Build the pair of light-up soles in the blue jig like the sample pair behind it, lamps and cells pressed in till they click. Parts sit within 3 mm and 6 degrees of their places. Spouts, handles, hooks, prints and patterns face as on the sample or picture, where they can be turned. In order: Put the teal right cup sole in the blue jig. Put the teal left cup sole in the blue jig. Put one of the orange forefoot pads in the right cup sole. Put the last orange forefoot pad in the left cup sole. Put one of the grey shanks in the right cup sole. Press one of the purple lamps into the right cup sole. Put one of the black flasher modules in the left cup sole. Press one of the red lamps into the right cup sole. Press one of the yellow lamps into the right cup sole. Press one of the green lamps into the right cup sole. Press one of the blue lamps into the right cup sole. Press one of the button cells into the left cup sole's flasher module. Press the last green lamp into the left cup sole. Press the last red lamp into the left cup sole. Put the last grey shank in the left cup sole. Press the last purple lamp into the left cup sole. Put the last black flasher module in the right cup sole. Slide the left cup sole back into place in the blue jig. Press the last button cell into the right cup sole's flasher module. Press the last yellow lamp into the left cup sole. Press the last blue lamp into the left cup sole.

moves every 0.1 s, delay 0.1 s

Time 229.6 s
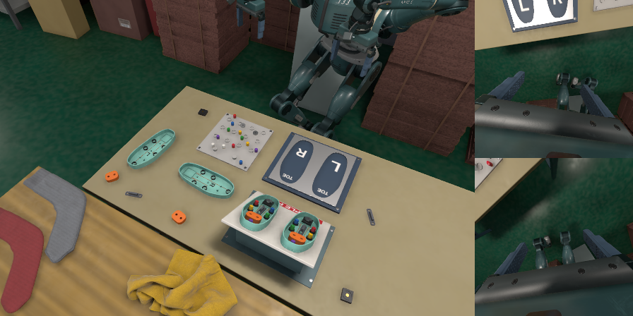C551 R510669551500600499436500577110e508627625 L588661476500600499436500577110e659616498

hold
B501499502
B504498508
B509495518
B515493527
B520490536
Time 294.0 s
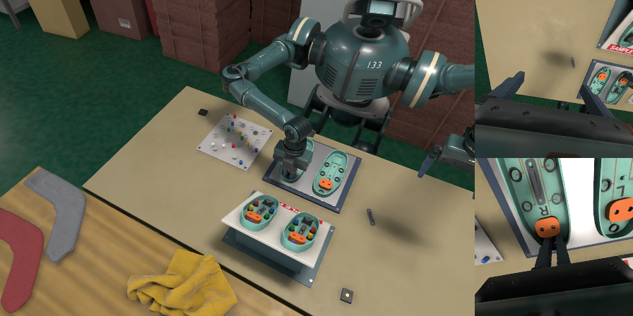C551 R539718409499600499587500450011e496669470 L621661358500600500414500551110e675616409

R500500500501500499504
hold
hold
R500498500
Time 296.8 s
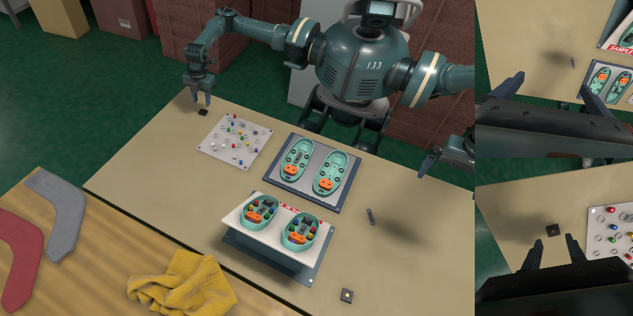C551 R462711492500600500591500459045e487665563 L621661358500600500414500551110e675616409

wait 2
R500500500
hold
R500501500
R500505500
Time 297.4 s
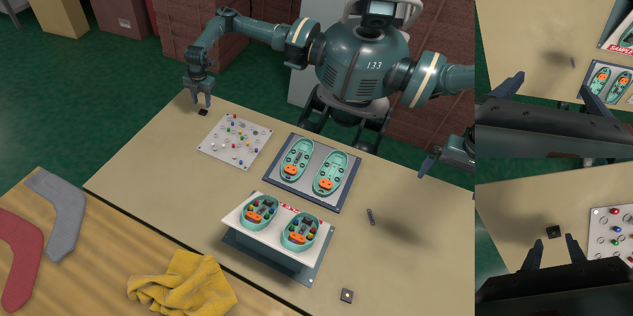C551 R462713493500600500592500460045e487665563 L621661358500600500414500551110e675616409

R501510501500499500500
R501515501
R501518501
R500517500
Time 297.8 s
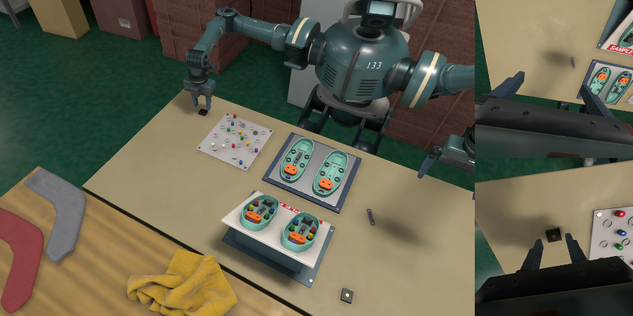C551 R463718493500600500592500461045e487665563 L621661358500600500414500551110e675616409

R500514500
R500510500
R500506500
R500503500
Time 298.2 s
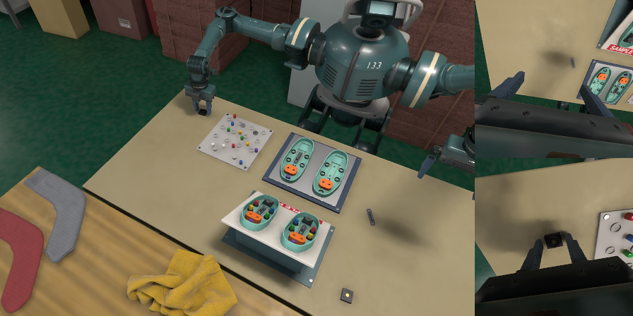C551 R463723493500600500592500461045e487665563 L621661358500600500414500551110e675616409

hold
hold
R500500500500500500477
hold
hold
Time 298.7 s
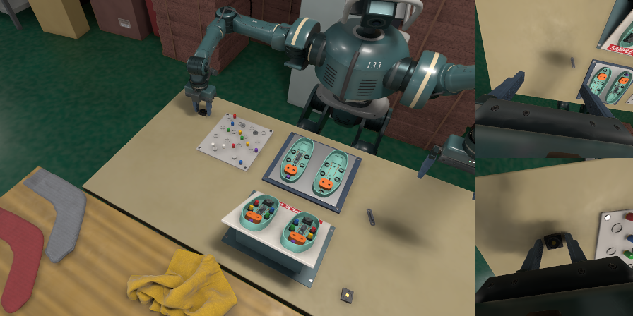C551 R463723493500600500592500461044e487665563 L621661358500600500414500551110e675616409

hold
hold
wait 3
R500493500
R501484500500499500500
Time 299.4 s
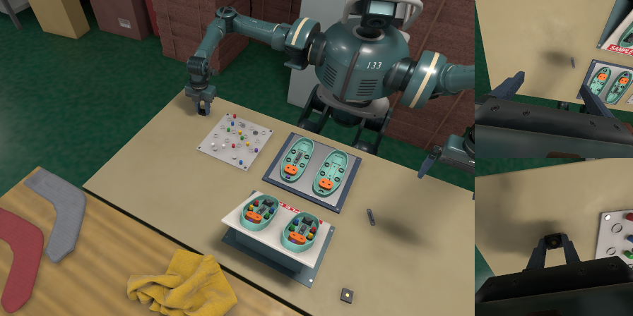C551 R463723493500600500592500461031e487665563 L621661358500600500414500551110e675616409

R505470497500495500500
R511460493500490500500
R526461485500486500500
R541470477500483500500
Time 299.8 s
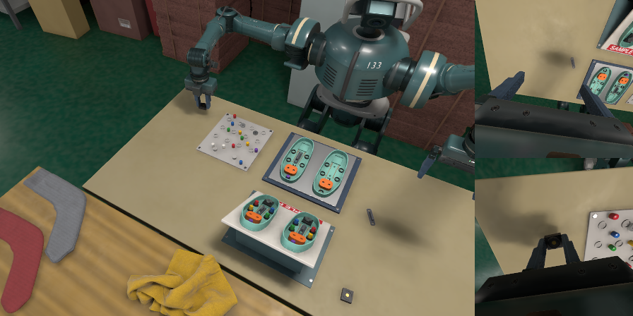C551 R465712492500600500595500467031e487665563 L621661358500600500414500551110e675616409

R552483472501482500500
R555493471500483499500
R555499470500483499500e486498467 Le500500500
R555500470500483499500e485497461
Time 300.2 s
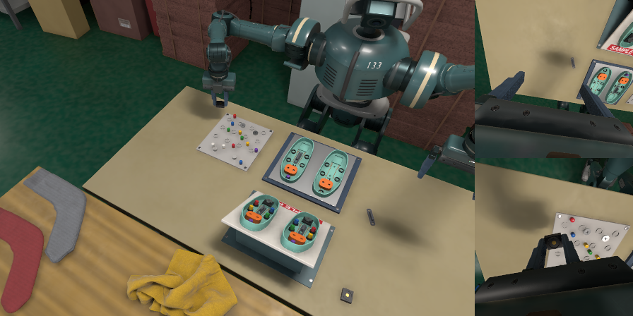C551 R484704481499600500600501491031e482665554 L621661358500600500414500551110e675616409

R556499470500482499500e486496454
R557501470500482499500e488496447
R556500470500482499500
R555500470500483499500
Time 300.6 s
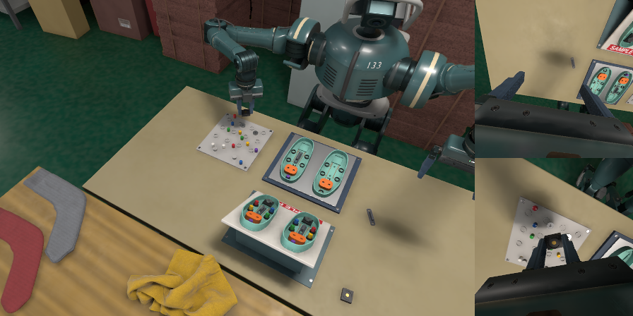C551 R507704469499600500599500517031e476664535 L621661358500600500414500551110e675616409

R555500470499483499500
R555501470499483500500
R556500470500482500500e515492431
R556500470500482499500e523492432
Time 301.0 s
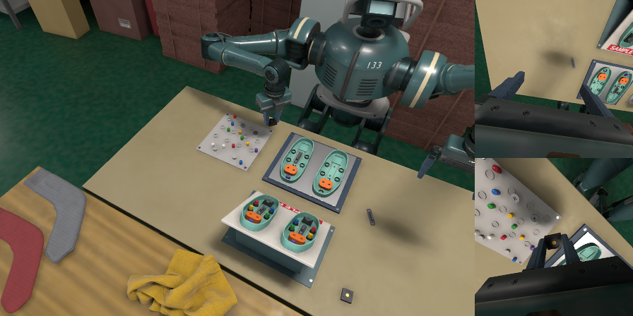C551 R530704456499600500591501541031e477663507 L621661358500600500414500551110e675616409

R555500470500483499500
R555500470499483499500
R556501470499482500500
R556501470499482500500
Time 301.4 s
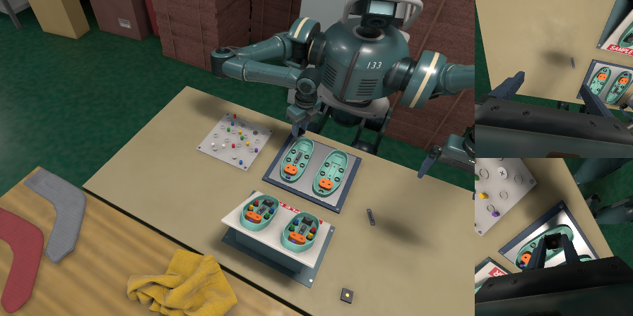C551 R553704444500600501578500562031e488660480 L621661358500600500414500551110e675616409

R554504470500483500500
R551509472500483499500
R541517477499485499500
R529523484499488499500
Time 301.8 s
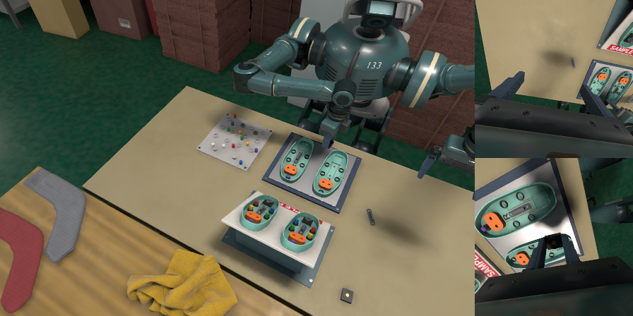C551 R576706432499600501560500580031e507660460 L621661358500600500414500551110e675616409

R515523491499492499500
R505518496499496500500
R500510499
R499505500500499500500
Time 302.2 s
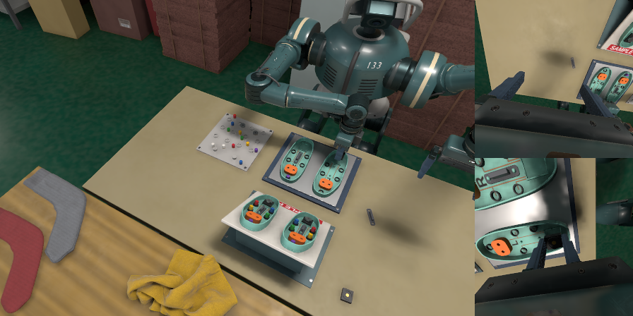C551 R584714427500600500550500587031e514665455 L621661358500600500414500551110e675616409

hold
hold
hold
R500504500500501500500
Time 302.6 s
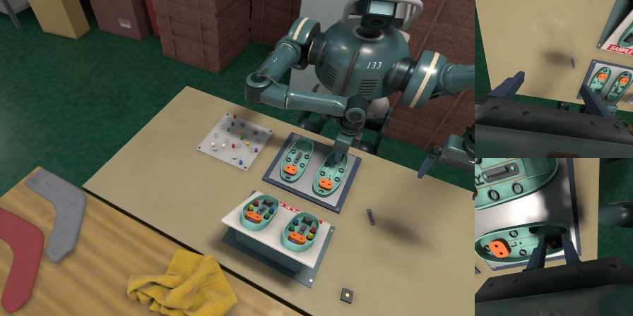C551 R584716427500600500549500587031e514665455 L621661358500600500414500551110e675616409

R500508500
R500510500
R500508500
R500506500
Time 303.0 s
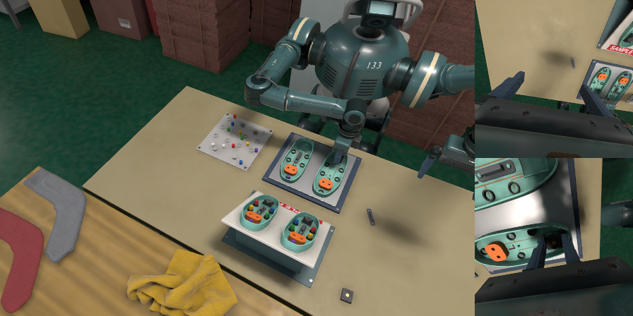C551 R584719427500600500550500587031e514667455 L621661358500600500414500551110e675616409

hold
R500504500
R500502500
hold
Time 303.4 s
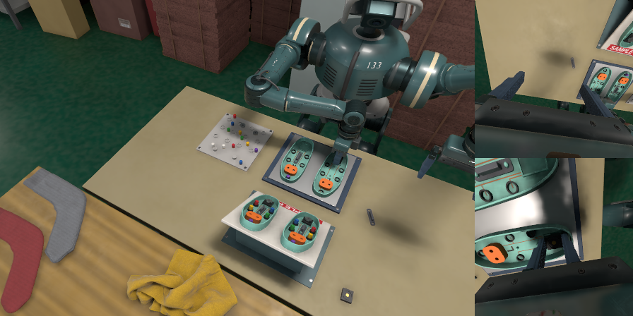C551 R584720427500600500550500587031e514667455 L621661358500600500414500551110e675616409

hold
R500501500500500500510
R500501500500500500505
hold
R500501500501500500496
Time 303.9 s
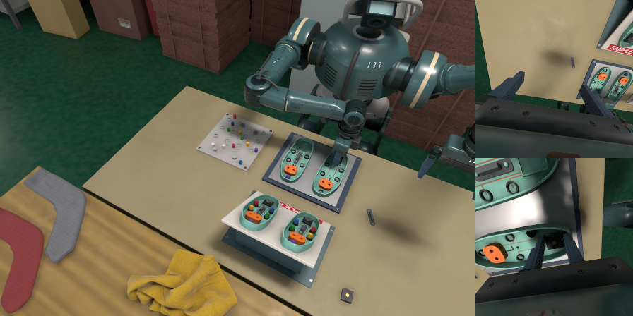C551 R584720427500600500550501587037e514667455 L621661358500600500414500551110e675616409

hold
hold
R500496500
R500489500499500500500
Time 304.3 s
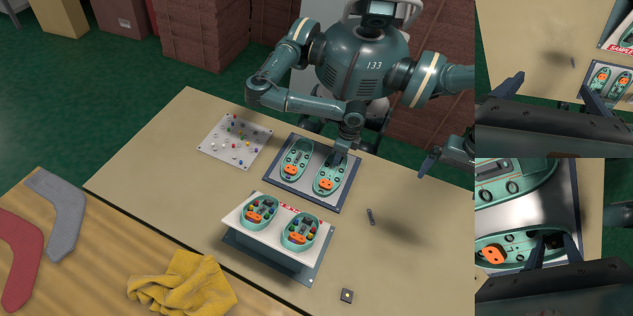C551 R584720427500600500550500587037e514667455 L621661358500600500414500551110e675616409

R496478502
R488467507500500500496
R475466516500500500486
R460475525
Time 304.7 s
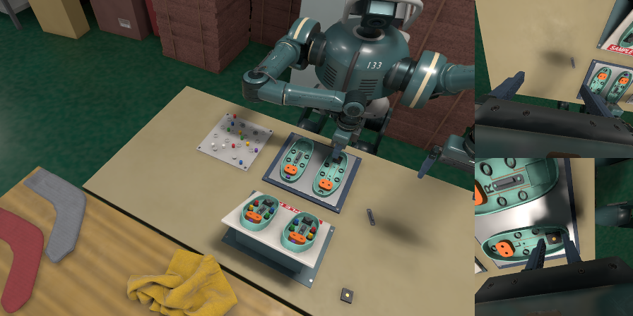C551 R580710429500600499550500587029e512663456 L621661358500600500414500551110e675616409

R450487532
R447495534501500500500
R446499535
R446500535501500500500
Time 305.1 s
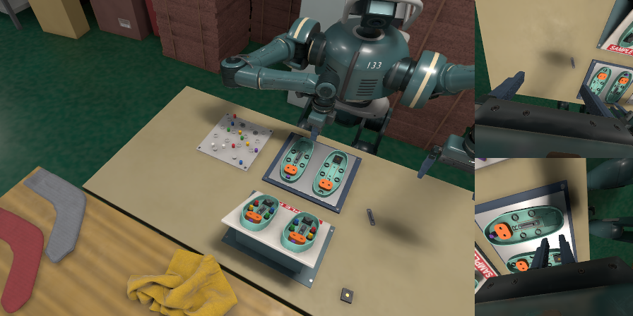C551 R560705442500600499550501587020e495661471 L621661358500600500414500551110e675616409

R446500535
R446501535
R446501534
R446501534e483501577
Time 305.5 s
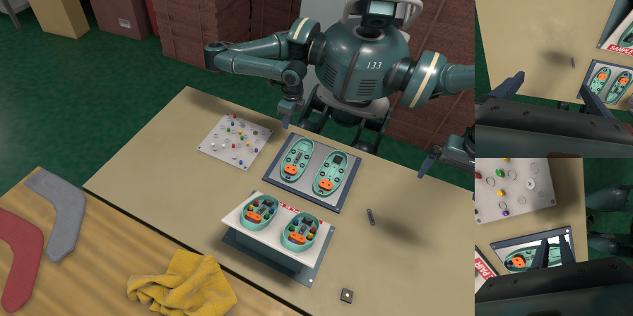C551 R538705456500600499550501587020e480663496 L621661358500600500414500551110e675616409

R446500534
R446500535
R447501534
R447504534500500500500
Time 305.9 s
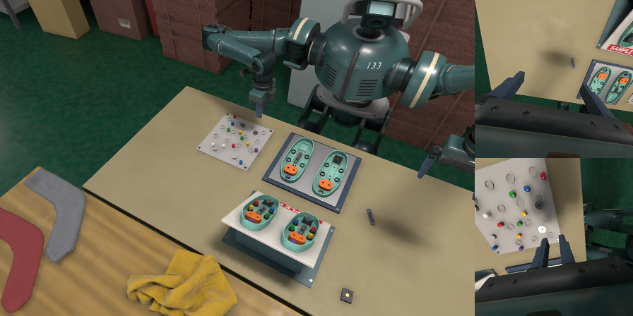C551 R516705471500600500550500587020e476665529 L621661358500600500414500551110e675616409

R452508530
R461513525
R474516517
R487517509
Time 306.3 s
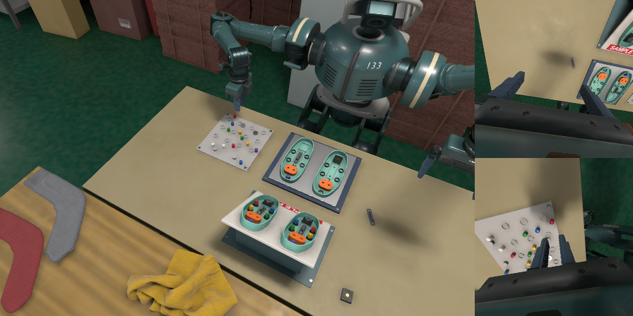C551 R498709482500600500550500587020e482666553 L621661358500600500414500551110e675616409

R495513502
R499508500
hold
hold
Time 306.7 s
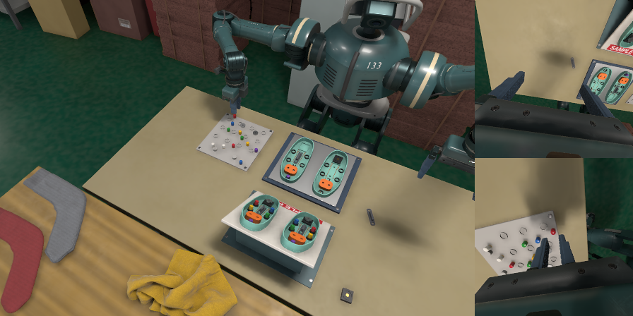C551 R495713484500600500550500587020e484666557 L621661358500600500414500551110e675616409

R500500500
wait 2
R499505500
R499511500
R499515500
R500515500
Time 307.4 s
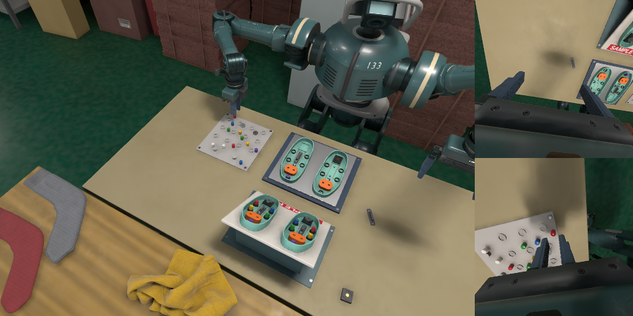C551 R495715484500600500550500587020e484666558 L621661358500600500414500551110e675616409

R500512500
R500508500
R500504500
hold
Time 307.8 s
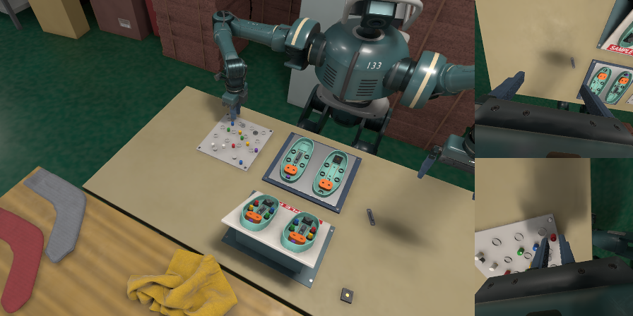C551 R495720484500600500550500587020e484666558 L621661358500600500414500551110e675616409

hold
R500500500500500500480
hold
hold
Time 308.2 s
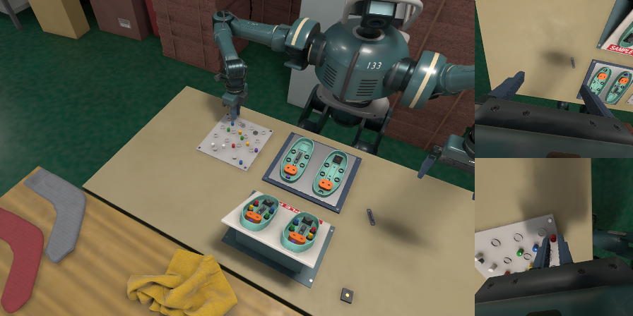C551 R495721484500600500550500587012e484666558 L621661358500600500414500551110e675616409

hold
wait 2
R500492500
R501483499
R509472491
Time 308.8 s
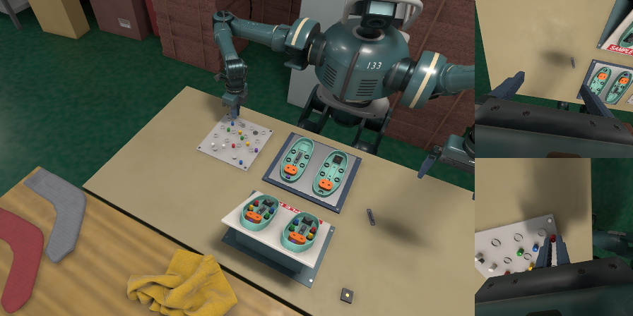C551 R495720484500600500550500587010e484666558 L621661358500600500414500551110e675616409

R519466482
R533472470e481498451
R543484462501500500500e480498435
R549494457e485498425 Le501500500
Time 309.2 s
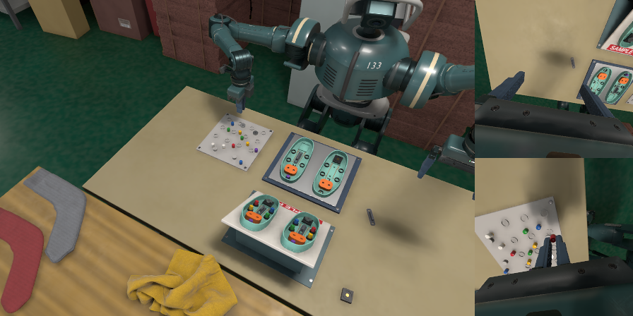C551 R502708477500600500550501587010e479666547 L621661358500600500414500551110e675616409

R550498456e493499423
R550500456e502498421
R550501456e510498422
R550502456e516498427
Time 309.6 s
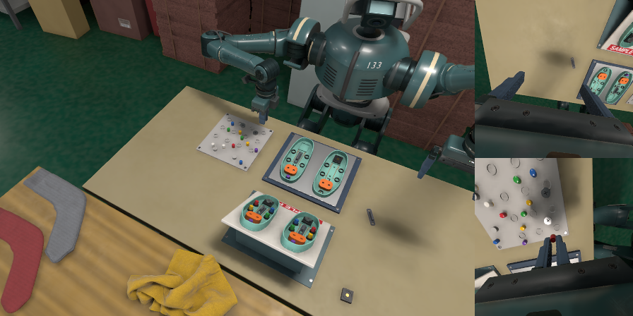C551 R523706459499600501550500587010e476665515 L621661358500600500414500551110e675616409

R549504457
R542509463
R534515471
R520518482
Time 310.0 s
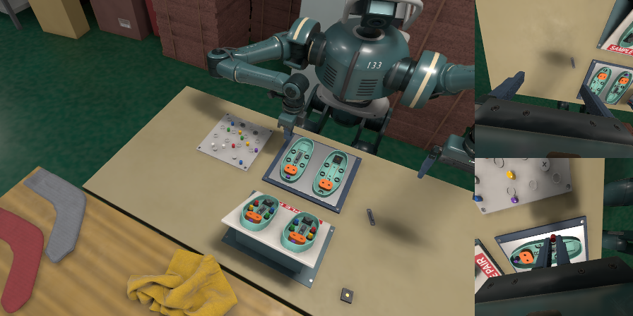C551 R542708442500600501550500587010e484665487 L621661358500600500414500551110e675616409

R509517492
R502512498
R500506500
hold
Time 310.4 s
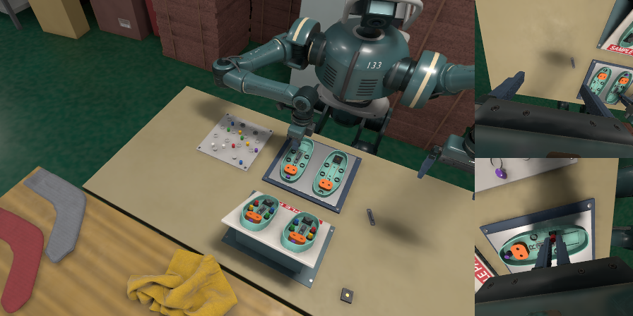C551 R548714437500600500550500587010e488668480 L621661358500600500414500551110e675616409

hold
R499503500
R498506499
R498507499
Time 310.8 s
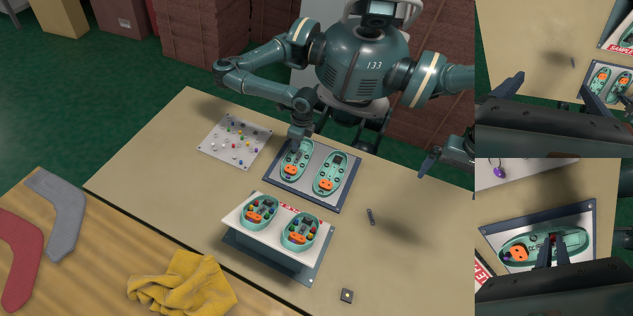C551 R548716437500600500550500587010e488669481 L621661358500600500414500551110e675616409

R499507500
R500505500
R500503500
R500503500
hold
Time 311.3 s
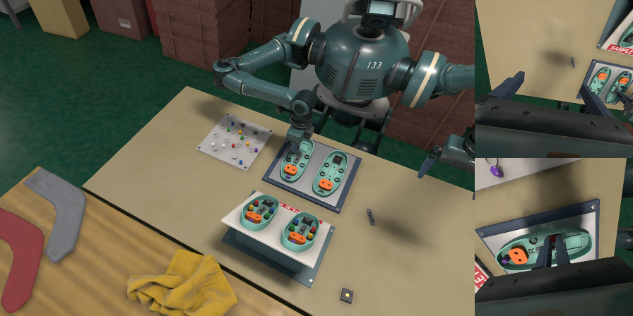C551 R547717436500600500550500587010e488670481 L621661358500600500414500551110e675616409

hold
R499500501
hold
R499500499
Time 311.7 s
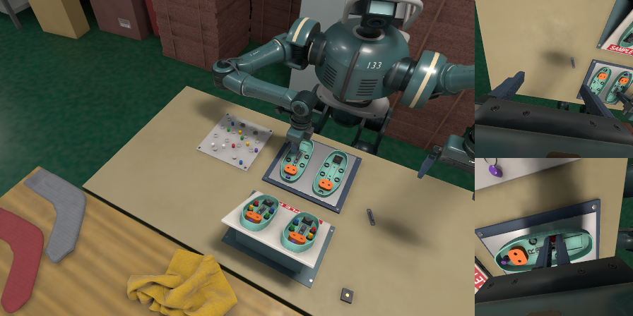C551 R547718437500600500550500587010e487670481 L621661358500600500414500551110e675616409

R500500498
R502500498
R503500500
R502500501
